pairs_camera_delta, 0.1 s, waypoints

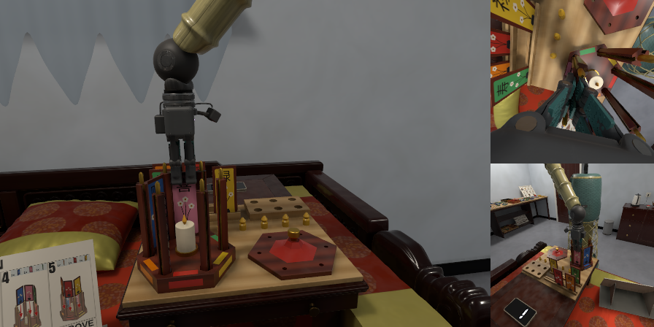R -130 26 662, 1 97 25, 15 25 -96, 3. Base. Camera 599, -1 -97 -25

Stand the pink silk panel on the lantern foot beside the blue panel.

position x=+0 y=+2 z=+1 rotation rx=+0.1 ry=-0.3 rz=+0.0 grip=+18 | base forward=+0 left=+0 turn_left=+0.0
